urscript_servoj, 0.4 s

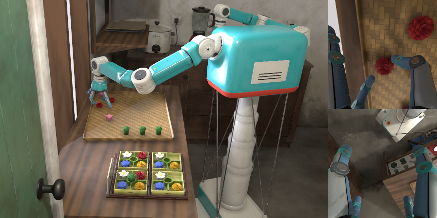R joints 91 19 -57 98 93 -105 7, 354 21 280, 0 0 -100, 0 100 0, 126, tips 0 -73 123, 72 0 123, 0 72 123, -72 0 123. L joints -4 60 23 73 -123 89 -88, 300 722 41, 11 4 -99, 49 -87 2, 46, tips 0 30 123, 93 0 111, 0 -29 123, -94 0 111. Torso joints 472. Base. Camera -1352 978 792, 84 -32 -43, -33 -94 5
servoj([1.5816, 0.3365, -1.0035, 1.7137, 1.6156, -1.8346, 0.1175]) # right
rq_move(0) # right
set_thumb([0.000, -0.073, 0.123]) # right
set_index([0.072, 0.000, 0.123]) # right
set_middle([0.000, 0.072, 0.123]) # right
set_ring([-0.072, 0.000, 0.123]) # right
servoj([-0.0639, 1.0437, 0.3978, 1.2667, -2.1489, 1.5592, -1.5424]) # left
rq_move(163) # left
set_thumb([0.000, 0.030, 0.123]) # left
set_index([0.093, 0.000, 0.111]) # left
set_middle([0.000, -0.029, 0.123]) # left
set_ring([-0.094, 0.000, 0.111]) # left
set_torso([0.472])
set_base([0.000, 0.000, 0.0000])

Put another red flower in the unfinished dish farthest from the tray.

servoj([1.5809, 0.3363, -1.0043, 1.7136, 1.6147, -1.8340, 0.1174]) # right
servoj([-0.0551, 1.0264, 0.3764, 1.2385, -2.1634, 1.5249, -1.5552]) # left
set_index([0.096, 0.000, 0.109]) # left
set_ring([-0.097, 0.000, 0.108]) # left
